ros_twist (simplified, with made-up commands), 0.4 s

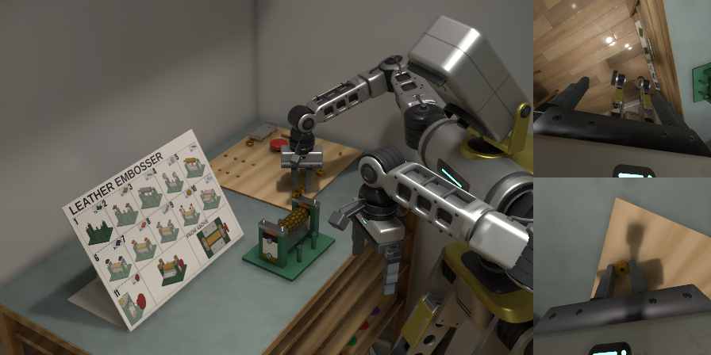R 246 -492 26, -1 0 -100, 94 -34 -1, 25. L 369 165 264, 0 0 -100, 0 -100 0, 110. Base. Camera 862 1045 1045, -27 -81 -51, -95 32 -1

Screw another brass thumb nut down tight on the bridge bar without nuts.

right_twist: {linear: {x: 0.000, y: 0.000, z: 0.024}, angular: {x: 0.00, y: 0.00, z: 0.00}}
right_gripper: {position: 0.000}
left_twist: {linear: {x: 0.000, y: 0.000, z: 0.000}, angular: {x: 0.00, y: 0.00, z: 0.00}}
left_gripper: {position: 0.110}
cmd_vel: {linear: {x: 0.000, y: 0.000}, angular: {z: 0.000}}
